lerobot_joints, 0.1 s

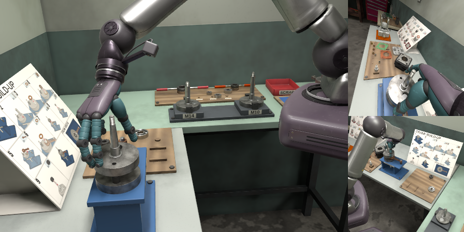R joints -20 42 27 86 29 44 -67, 394 429 183, -25 0 -97, -1 100 0, 96, tips 15 -10 124, 24 102 125, 6 104 125, -10 41 66, -21 40 59. Torso joints 710. Base. Camera -17 837 491, 50 -77 -40, -84 -53 -4
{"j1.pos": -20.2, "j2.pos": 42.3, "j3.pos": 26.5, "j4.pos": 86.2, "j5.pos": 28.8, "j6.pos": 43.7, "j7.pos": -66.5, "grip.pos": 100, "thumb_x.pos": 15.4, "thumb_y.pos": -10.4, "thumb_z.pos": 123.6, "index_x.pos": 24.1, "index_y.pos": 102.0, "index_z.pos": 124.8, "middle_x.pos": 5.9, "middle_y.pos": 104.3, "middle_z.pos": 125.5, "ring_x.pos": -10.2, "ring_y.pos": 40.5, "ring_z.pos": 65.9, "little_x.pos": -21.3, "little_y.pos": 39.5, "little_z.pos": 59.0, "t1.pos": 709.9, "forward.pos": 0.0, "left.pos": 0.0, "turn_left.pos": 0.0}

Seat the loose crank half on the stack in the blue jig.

{"j1.pos": -19.9, "j2.pos": 41.3, "j3.pos": 26.8, "j4.pos": 85.7, "j5.pos": 28.5, "j6.pos": 45.3, "j7.pos": -66.5, "grip.pos": 78, "thumb_x.pos": 15.4, "thumb_y.pos": 2.6, "thumb_z.pos": 124.5, "index_x.pos": 24.1, "index_y.pos": 88.0, "index_z.pos": 125.8, "middle_x.pos": 5.8, "middle_y.pos": 92.3, "middle_z.pos": 125.5, "ring_x.pos": -10.3, "ring_y.pos": 40.7, "ring_z.pos": 65.2, "little_x.pos": -20.9, "little_y.pos": 39.5, "little_z.pos": 59.1, "t1.pos": 709.9, "forward.pos": -0.1, "left.pos": 0.0, "turn_left.pos": 0.0}
